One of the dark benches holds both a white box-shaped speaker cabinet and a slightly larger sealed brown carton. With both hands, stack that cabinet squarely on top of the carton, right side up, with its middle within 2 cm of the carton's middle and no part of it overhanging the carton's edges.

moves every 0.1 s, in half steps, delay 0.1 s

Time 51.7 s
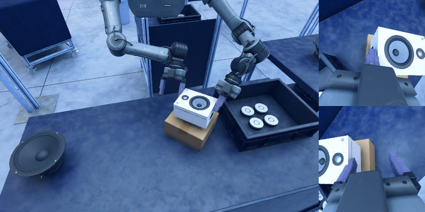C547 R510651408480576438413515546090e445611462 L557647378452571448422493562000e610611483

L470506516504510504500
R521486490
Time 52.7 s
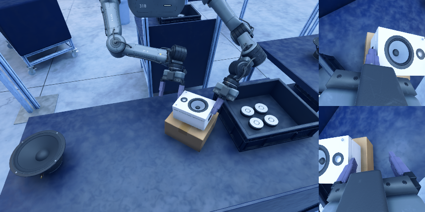C547 R509656409480576438413515547090e444614464 L555652378452571449422493563000e610613484

R516502490e506516514 L468514515
R513502491e506516514 L465512516
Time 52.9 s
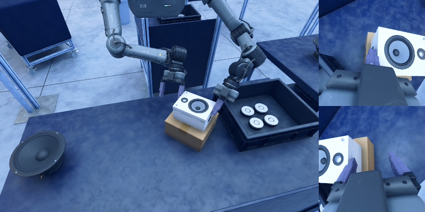C547 R510656408480575436413516546090e444615465 L556653378452570448423493563000e610613484

hold
hold
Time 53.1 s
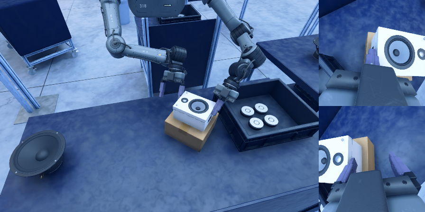C547 R510656408481574436413517546090e443616465 L556653378451570448423493563000e610613485

hold
R510498494 L468506515
R504500497 L474506512
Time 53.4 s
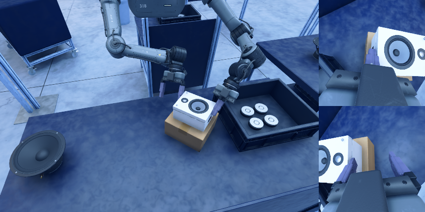C547 R510657408481574436413517546090e443616465 L556653378451570448423493563000e610614485

R496500504 L485506504
R487498513e471502499 L503504495
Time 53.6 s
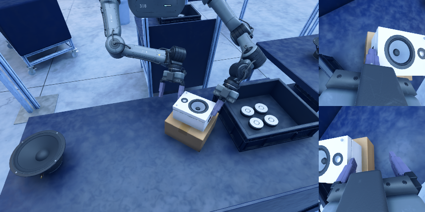C547 R509657408481574435413517546093e442616465 L556654378450570449424492564000e609613484

R476496526500494500500 L531496487502500501500
R471494539500490500500 L561492486498492499500
